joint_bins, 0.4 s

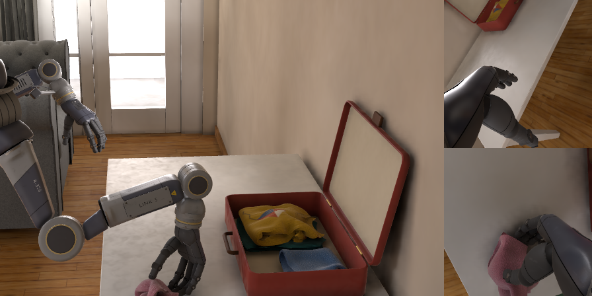R joints 46 39 -40 75 19 -115 -31, 401 -382 42, -68 -29 -67, 62 27 -74, 61, tips 15 9 124, 21 85 126, 4 85 125, -13 86 122, -28 88 109. L joints 100 48 -79 111 79 -86 -45, 360 312 123, 0 0 -100, -65 76 0, 96, tips 15 13 123, 21 -106 124, 4 -107 125, -13 -107 121, -28 -104 102. Torso joints 551. Base. Camera 7 -1665 858, 36 87 -35, 93 -37 2

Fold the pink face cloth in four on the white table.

150 129 104 139 142 128 134 163 128 128 128 128 128 128 128 128 128 128 128 128 129 127 129 128 128 128 128 128 128 128 255 128 128 128 128 128 128 128 128 128 128 128 128 128 128 128 127 128 128 128
